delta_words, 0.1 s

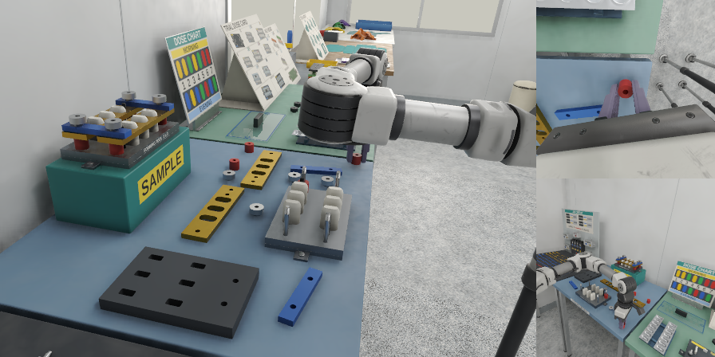R 232 405 974, 0 100 0, 100 0 1, 23. Base. Camera 429, 2 44 90, 100 -4 0

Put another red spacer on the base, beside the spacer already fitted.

R left 10 up 19 near 26 cw 2 close 23 B500500500
